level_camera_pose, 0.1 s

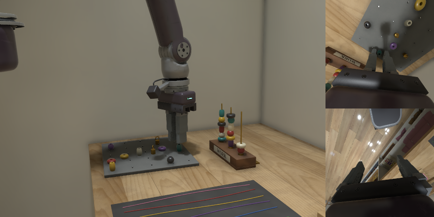R -231 70 127, 0 100 0, 49 0 87, 94. L 28 242 750, 0 100 -1, -65 0 76, 21. Base. Camera 291, -1 21 98, 100 4 0
R442517282500600500549500587094 L507560438500600499435500576021 B500500500

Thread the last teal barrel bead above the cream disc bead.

L507562438500600499435500576021
